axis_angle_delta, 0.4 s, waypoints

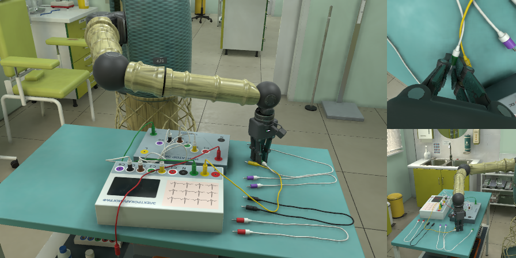R 705 254 18, 0 0 -100, 20 -98 0, 12. Camera 1601 -224 664, -85 23 -48, 25 97 2

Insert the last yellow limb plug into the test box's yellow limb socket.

position: -0.1 -0.4 1.9; rotation: -0.28 0.96 0.09 0.3; gripper: 0.0
